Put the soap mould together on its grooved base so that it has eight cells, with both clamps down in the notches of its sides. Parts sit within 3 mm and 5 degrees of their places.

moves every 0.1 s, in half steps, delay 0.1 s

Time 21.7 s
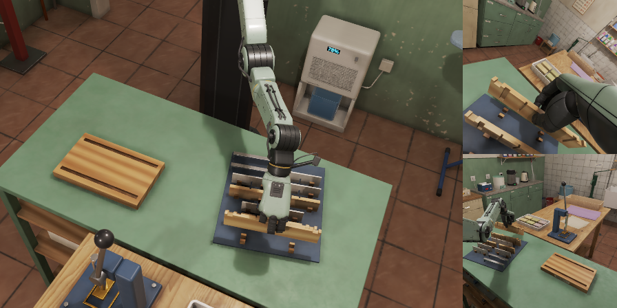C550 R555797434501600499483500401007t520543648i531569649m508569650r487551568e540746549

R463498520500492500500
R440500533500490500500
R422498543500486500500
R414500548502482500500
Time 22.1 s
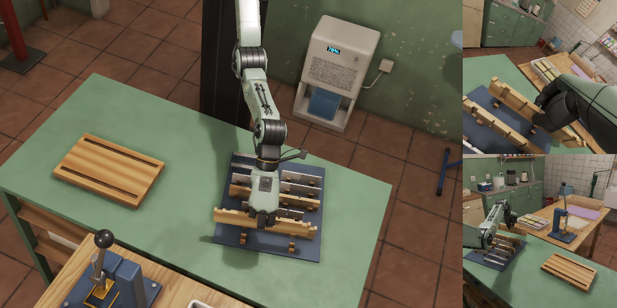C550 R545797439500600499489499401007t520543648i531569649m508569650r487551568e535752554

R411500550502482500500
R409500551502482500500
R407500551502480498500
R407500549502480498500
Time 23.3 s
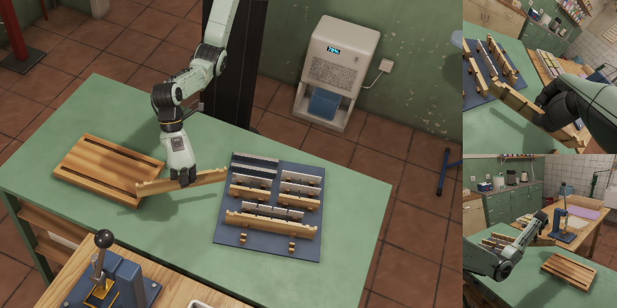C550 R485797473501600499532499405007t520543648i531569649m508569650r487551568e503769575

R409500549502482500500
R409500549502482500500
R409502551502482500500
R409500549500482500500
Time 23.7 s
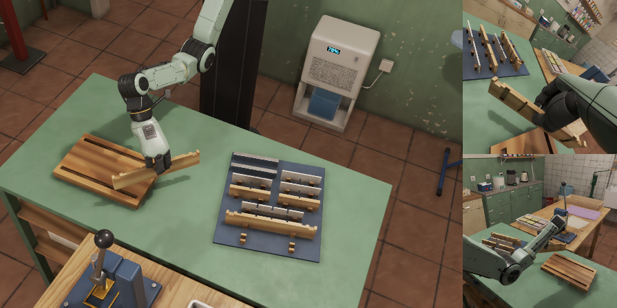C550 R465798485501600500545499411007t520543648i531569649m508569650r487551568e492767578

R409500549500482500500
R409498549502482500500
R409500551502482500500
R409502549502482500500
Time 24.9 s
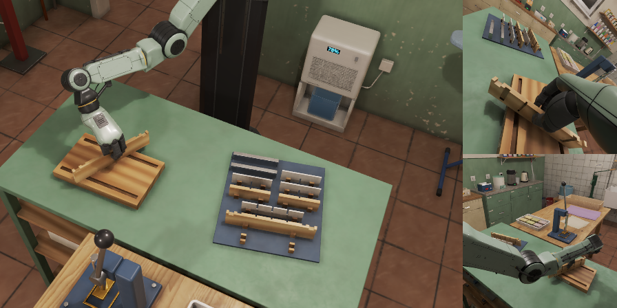C550 R428811505501600501567500425007t520543648i531569649m508569650r487551568e468754581

R502502500t500499500i500501500m500501500
hold
Rt500499500i500501500m500501500
Ri500501500m500501500
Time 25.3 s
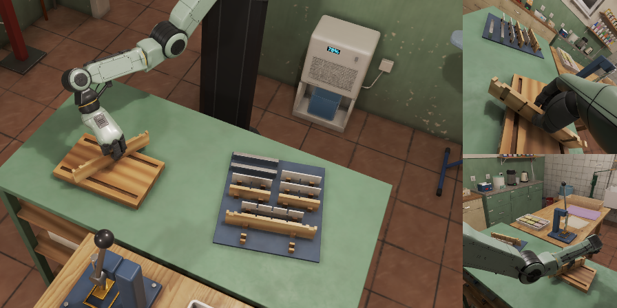C550 R428811505501600501567500425010t520541649i531571650m508570650r487551568e468755581

Rt500497500i500503500m500503500
Rt500494500i500506500m500507500r500499503
Rt500495500m500506500r500498507
Rt500497500i500503500r500497508
Rr500498508
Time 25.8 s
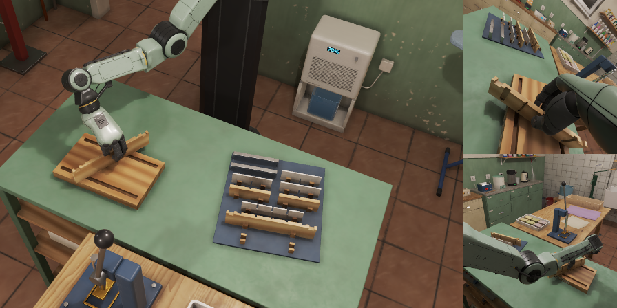C550 R428811505501600501566500425021t519536649i531576650m508576650r487550571e468755581

hold
Rr500500503
Rr500500502
hold
R500498500
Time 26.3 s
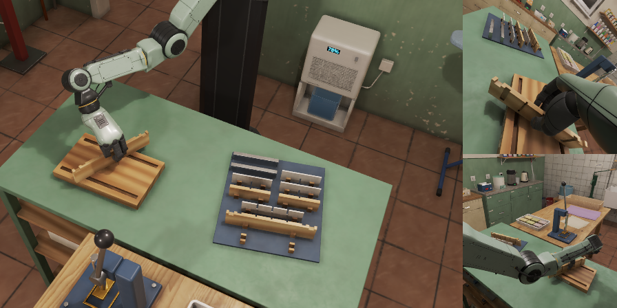C550 R428811505501600501567500425022t519535649i531577650m508577650r487548579e468755581

R500486500
R498474500
R496466498
R495466495
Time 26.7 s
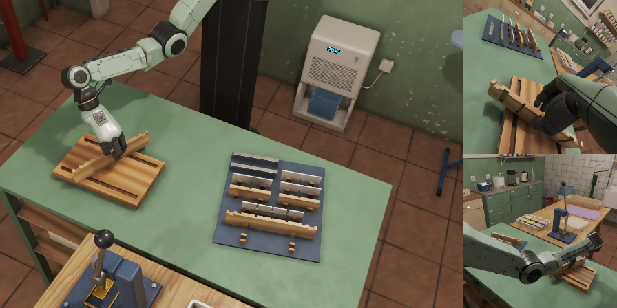C550 R428807505501600501566500425022t519535649i531577650m508577650r487548580e468754581

R493474493
R495484495500502500500
R498492498500510500500
R500498500500520500500
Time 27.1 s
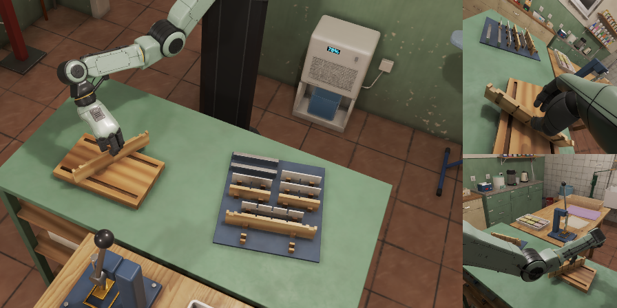C550 R427802504501600501565500424022t519535649i531577650m508577650r487548580e467753580

R500500500500524500500
R500500500500526500500
R500500500500528500500
R500500500500528502500
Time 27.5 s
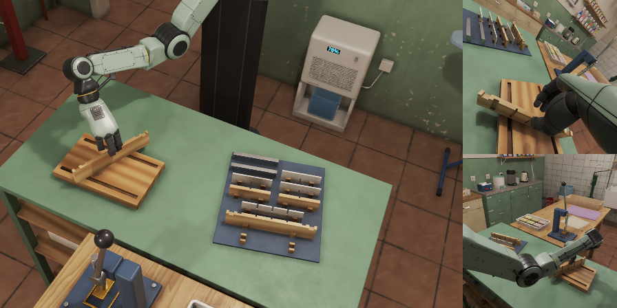C550 R427802504501600501550500413022t519535649i531577650m508577650r487548580e470757583

R502500500498530502500
R502500500498530500500
R500500500500530500500
R500500500500530500500
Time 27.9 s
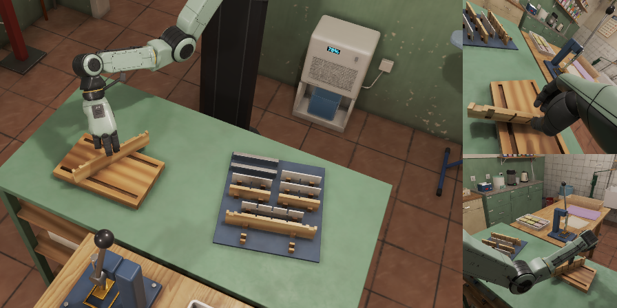C550 R427802504501600500529499404022t519535649i531577650m508577650r487548580e475763587

R500502500500530500500
R500500500500532500500
R502500500500532500500
R502500500500532502500
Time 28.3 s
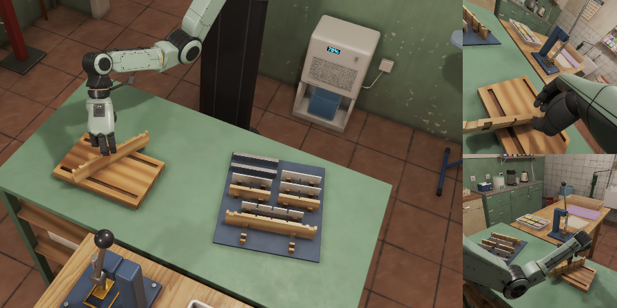C550 R426802504501600500505500400022t519535649i531577650m508577650r487548580e480768590

R502502500500534502500
R500500500500534500500
R500500500500532500500
R500500500500532500500
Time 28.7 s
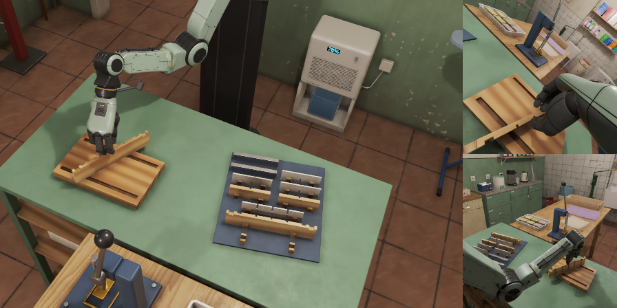C550 R427802504501600499479499402022t519535649i531577650m508577650r487548580e485772592

R500500500500532500500
R502500500502532500500
R502500500502534502500
R500500500500534502500
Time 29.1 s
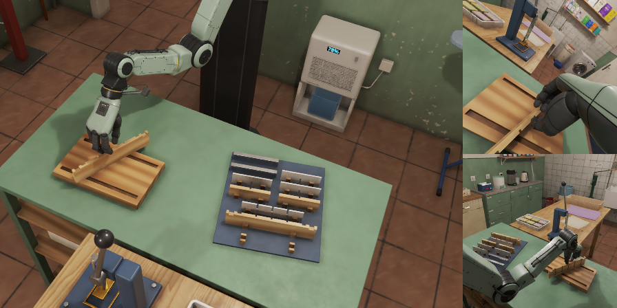C550 R427802504501600500455500411022t519535649i531577650m508577650r487548580e490774593

R500500500500532500500
R500500500500532500500
R502500498500532500500
R500500500502534500500
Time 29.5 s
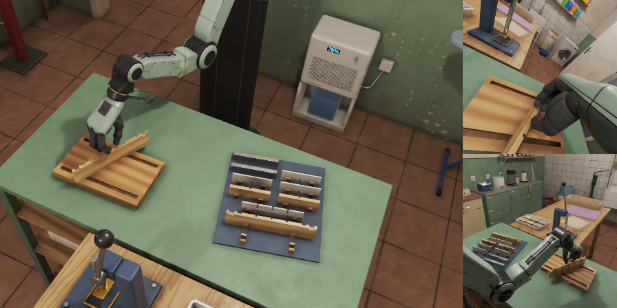C550 R427802504501600499434500425022t519535649i531577650m508577650r487548580e493775593

R500500500502534502500
R500500500500532502500
R502500500500532500500
R500500500500534500500
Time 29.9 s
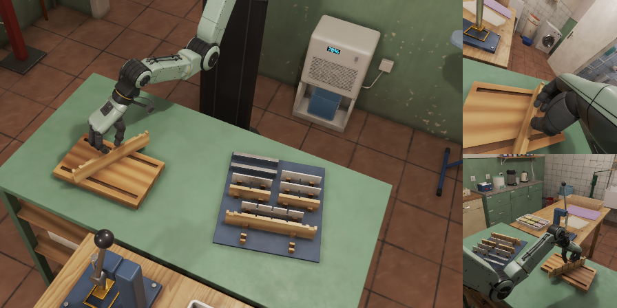C550 R427802504500600499417500445022t519535649i531577650m508577650r487548580e496775591

R500500498502532500500
R500500500502532500500
R502500500500534500500
R500498500500534500500
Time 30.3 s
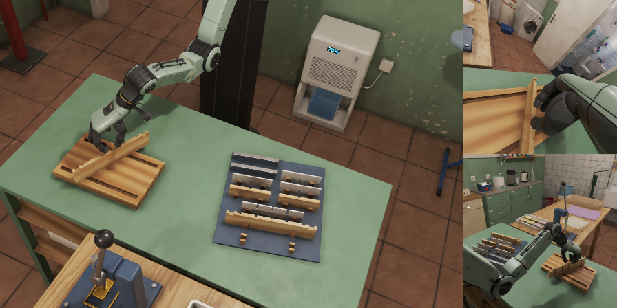C550 R427802504500600499405500468022t519535649i531577650m508577650r487548580e497774588

R500500500502532500500
R500500500502532500500
R500500498500532500500
R502500498500532500500
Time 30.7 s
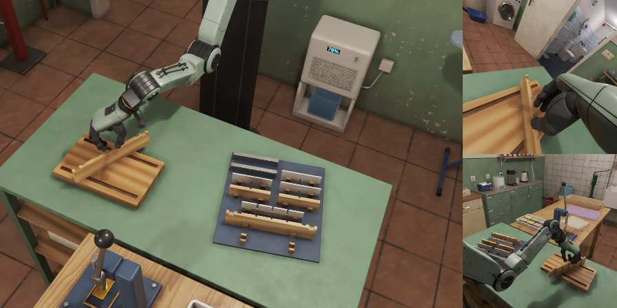C550 R427802504500600499400500493022t519535649i531577650m508577650r487548580e497772583

R500498500502532500500
R500498502502534500500
R500500500500532500500
R500502500500530500500
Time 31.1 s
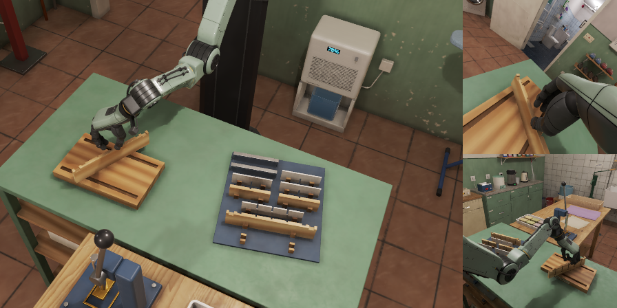C550 R427802504500600499402500519022t519535649i531577650m508577650r487548580e496768577

R500500500502530500500
R500498500502530500500
R500498498500528500500
R502500500500528500500
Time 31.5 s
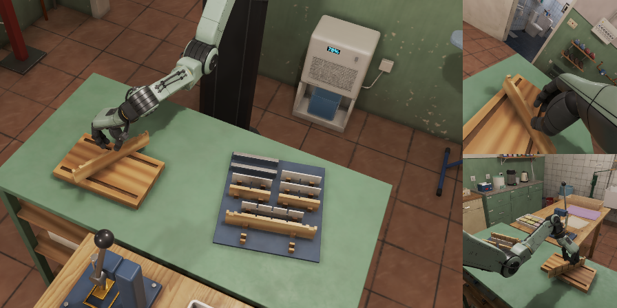C550 R427802504499600500409500541022t519535649i531577650m508577650r487548580e495763572

R500500500500530500500
R500500500500530500500
R500500500502530500500
R500498500502530500500
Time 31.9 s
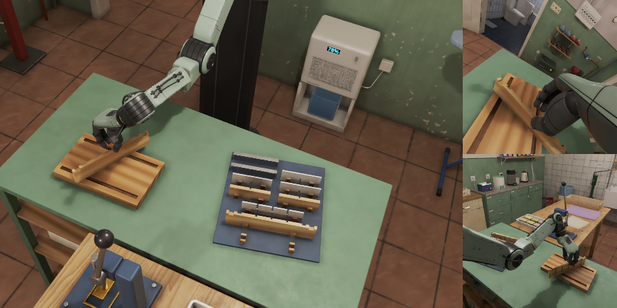C550 R427802504499600499420500560022t519535649i531577650m508577650r487548580e493758566

R500498500500528498500
R500500500500524498500
R500500500500514500500
R500498500500506500500
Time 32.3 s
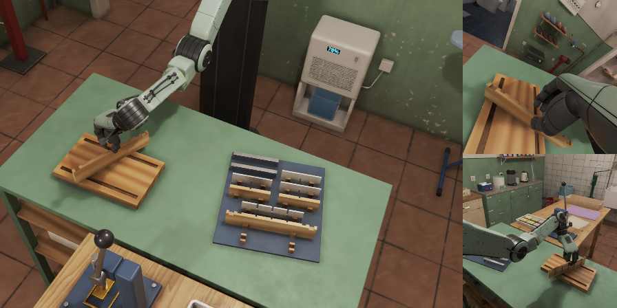C550 R427802504499600500434500575022t519535649i531577650m508577650r487548580e490751561

hold
R500500500
hold
hold
R500514500500502500500
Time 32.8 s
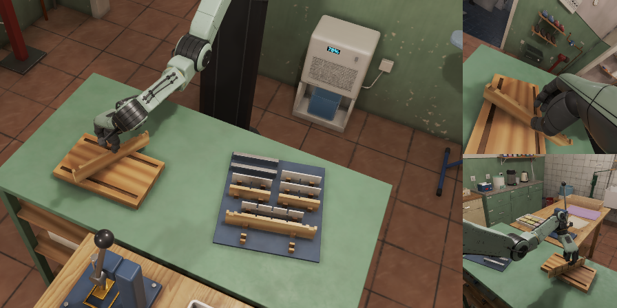C550 R427802504500600500435500576022t519535649i531577650m508577650r487548580e489750560

R500528500
R500534500
R500534500
R500524500
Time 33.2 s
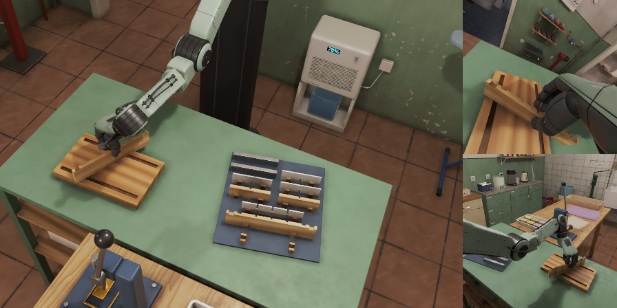C550 R427808504500600500436499576022t519535649i531577650m508577650r487548580e489750560

R500512500
hold
hold
Rt500502500i500499500m500497499
Rt500505500i500496500m500494499
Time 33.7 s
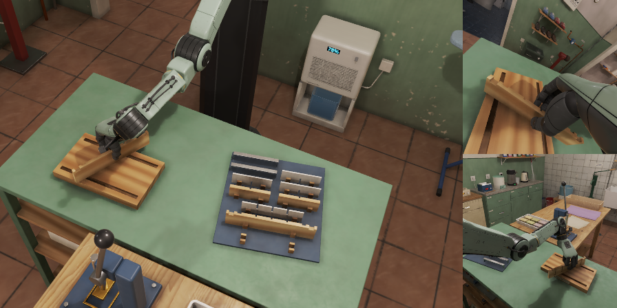C550 R427811504500600500435500576022t519535649i531577650m508577650r487548580e489750560

Rm500494500
Rt500504500i500496500m500496500
Rt500504500i500496500m500496500
Rt500504500i500496500m500496500
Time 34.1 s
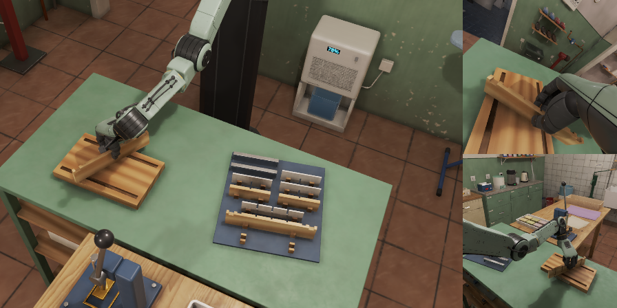C550 R427811504500600500435500576013t520540649i531573650m508571650r487548580e489750560

Rt500504500i500496500m500499500
Rt500503499i500500499m500499499
Rt501508497i499498499m500497498r500501498
Rt501512496i499496498m500494497r500500496
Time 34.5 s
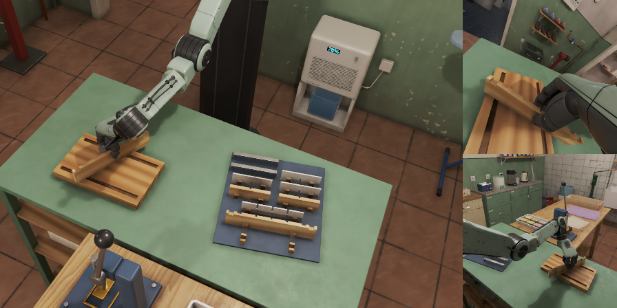C550 R427811504500600500435500576009t520542649i531570650m508570650r487548580e489750560

hold
Ri499494498m499493497r500500496
R500498500r500500497
R500494500r500500497
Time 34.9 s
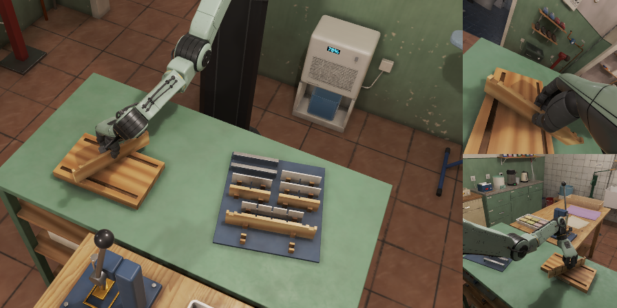C550 R427811504500600500435500576007t520543648i530570649m509570650r487548576e489750560

R500490500r500501497
R500482500
R502478500r500501497
R500478500
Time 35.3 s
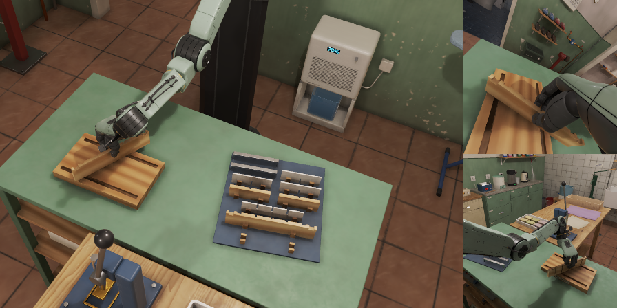C550 R426809504500600500435500576007t520543648i530570649m508569650r487549572e489750560

R500484500500500498500r500501497
hold
R500496500
Rr500502499
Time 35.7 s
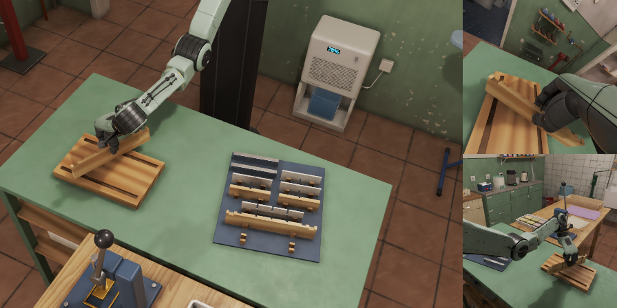C550 R427805504500600500435500576007t520543648i530570649m508569650r487550569e489750560

hold
hold
R502500500500494502500
R502500502502486502500
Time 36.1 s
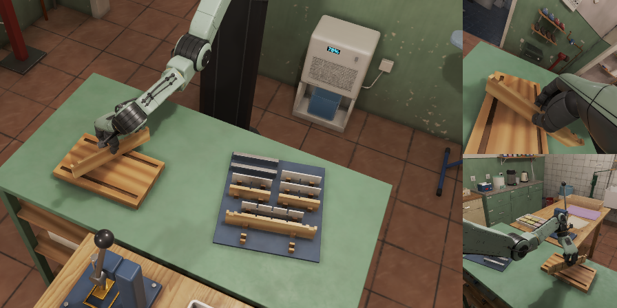C550 R427805504500600500435500576007t520543648i530570649m508569650r487552568e489750560

R503500504502476502500
R503498506502468502500
R505500509503466504500
R503500506503464504500
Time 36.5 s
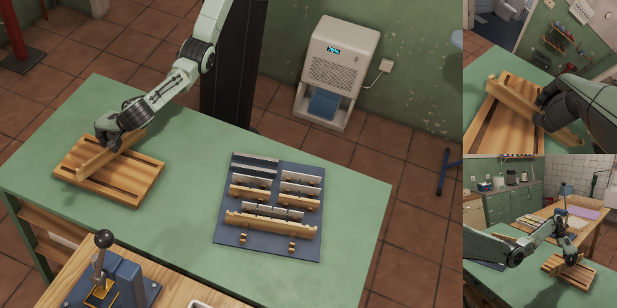C550 R427805505498600501421498562007t520543648i530570649m508569650r487552568e492756565

R503500506501464504500
R503500508501464504500
R505500509501464504500
R505500509501464506500
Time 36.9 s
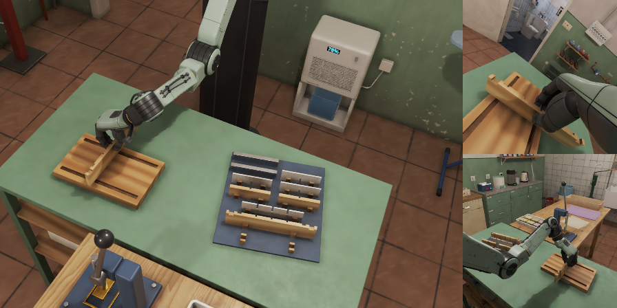C550 R428805507495600502407494537007t520543648i530570649m508569650r487552568e497765573

R505500509501464506500
R503502506500464504500
R503502508500464504500
R503500508499464506500
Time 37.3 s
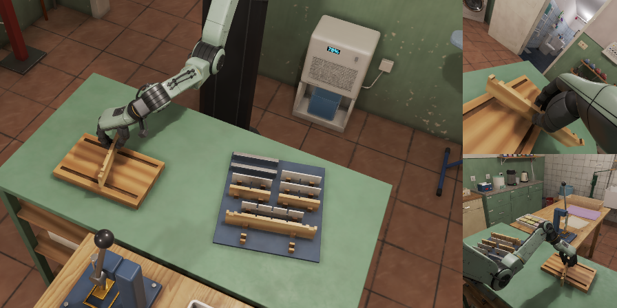C550 R428805508490600501401490510007t520543648i530570649m508569650r487552568e501772582

R503498508499464506500
R505500509500464504500
R505500509498464504500t500511497i500495499
R503500508497464506500
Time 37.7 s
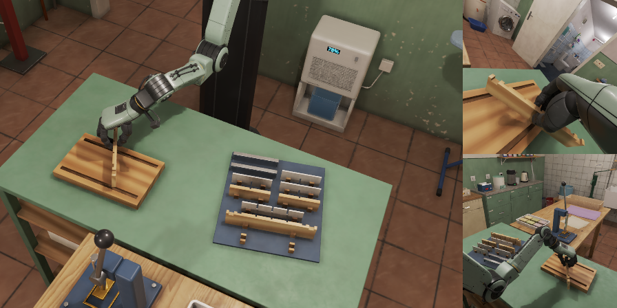C550 R429805510487599498403487482007t520543648i530570649m508569650r487552568e504778592

R503500508497462506500
R503500508498464504500
R503500508498464504500
R503500508496464503500
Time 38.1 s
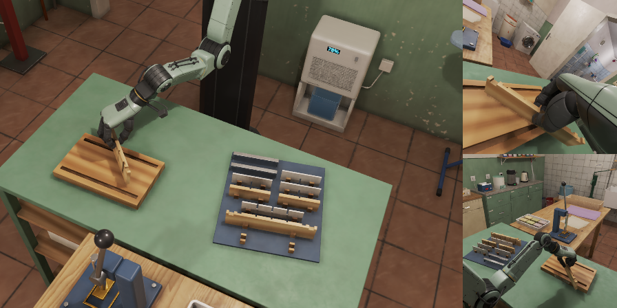C550 R430805511485599492412483456007t520543649i531569650m508569650r487552568e506782601

R503500510496464503500
R503500510496464503500
R503500508496464503500
R501500508496464501500
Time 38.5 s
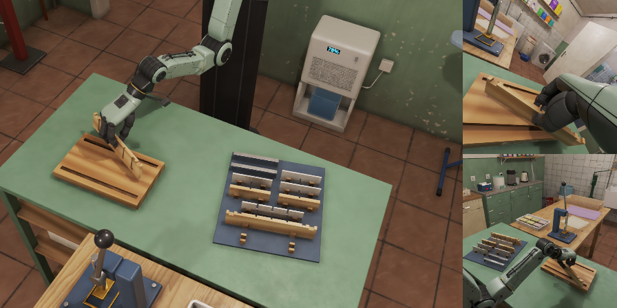C550 R430806513485598485429479433007t520543649i531569650m508569650r487552568e508784608

R501500510496464501500
R501500510496464501500
R501502508496466501500
R501502508496468501500
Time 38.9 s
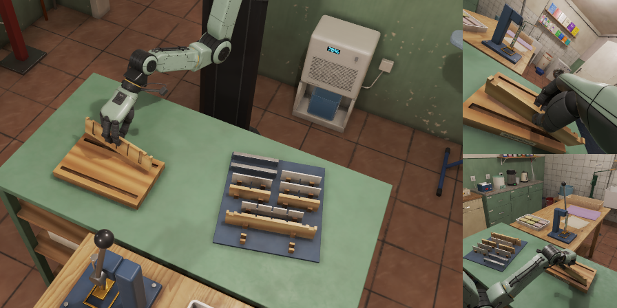C550 R431806515488597479450476417007t520543649i531569650m508569650r487552568e507784612

R501504506498476502500
R500506504498484500500
R500512502498490500500
R500514500
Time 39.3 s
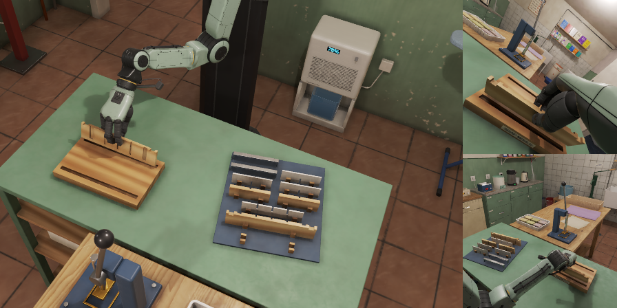C550 R431807515491596475465473410007t519543649i531569650m508569650r487552568e505784613

R502510500
R502506500
hold
hold
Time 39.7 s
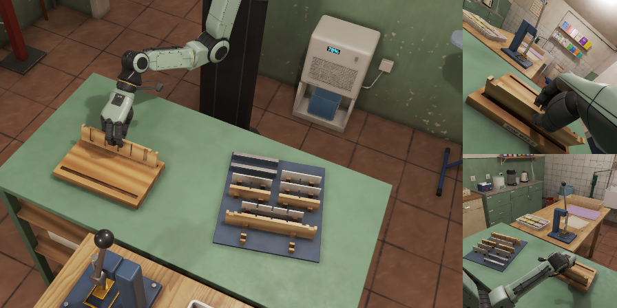C550 R431809515491596475466473410007t519543649i531569650m508569650r487552568e505784613

hold
R499504506498502498500
R501508510499502496500
R503510510499502496500
R503510508
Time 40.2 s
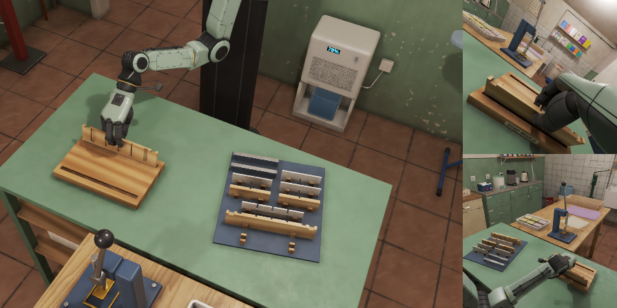C550 R431810517493596474464473411007t519543649i531569650m508569650r487552568e505784614

R503508506502500500500
R502506500506500499500
R497504490517500494500
R492502481528498489500
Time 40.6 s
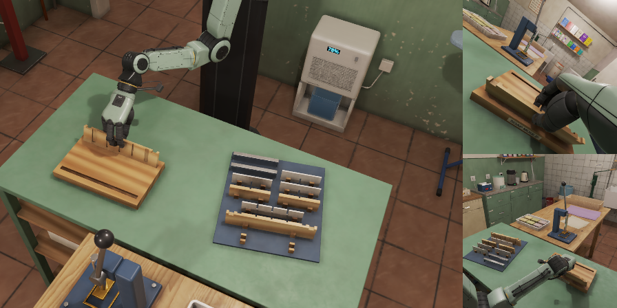C550 R432812517494597477463476410007t519543649i531569650m508569649r487552568e506785615

R492500481530500488500
R494500483524500489500
R495498489515500494500
hold
